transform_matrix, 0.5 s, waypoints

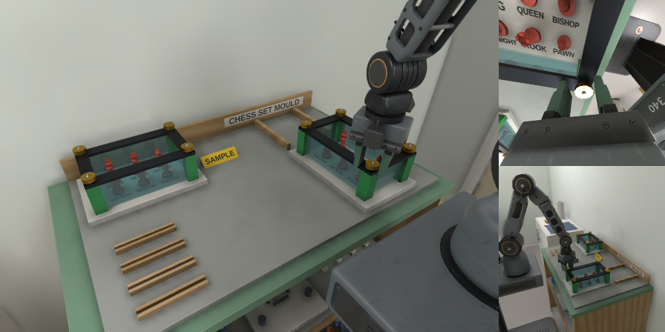R 339 -67 120, 0 0 -100, -92 -39 0, 39. Base. Camera 11 418 495, 70 -41 -58, -52 -85 -1
matrix: 0.393 -0.920 0.004 0.339 -0.920 -0.393 -0.001 -0.067 0.003 -0.003 -1.000 0.120; gripper: 0.039
base: 0.000 0.000 0.000

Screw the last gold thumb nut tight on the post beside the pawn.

matrix: 0.394 -0.919 0.003 0.337 -0.919 -0.394 0.000 -0.067 0.002 -0.003 -1.000 0.142
